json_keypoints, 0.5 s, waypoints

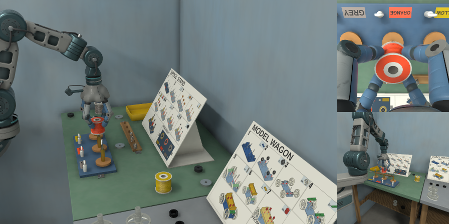R 536 43 941, 0 0 -100, 54 84 0, 46, tips 0 -32 157, 33 0 157, 0 33 157, -32 0 157. Base. Camera 699 -1315 1544, 8 92 -39, 100 -9 0
{"arm": {"points": [536.4, 43.0, 1061.1, 518.6, 15.4, 941.0, 554.3, 71.0, 941.1], "thumb": [0.0, -32.2, 157.1], "index": [32.9, 0.0, 156.9], "middle": [0.0, 32.9, 157.1], "ring": [-32.4, 0.0, 156.8]}, "base": [0.0, 0.0, 0.000]}

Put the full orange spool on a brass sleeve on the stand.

{"arm": {"points": [534.9, 41.4, 1045.7, 522.1, 21.5, 925.3, 549.9, 64.7, 926.1], "thumb": [0.0, -20.4, 152.8], "index": [15.1, 0.0, 150.5], "middle": [0.0, 15.0, 150.6], "ring": [-15.6, 0.0, 150.5]}}
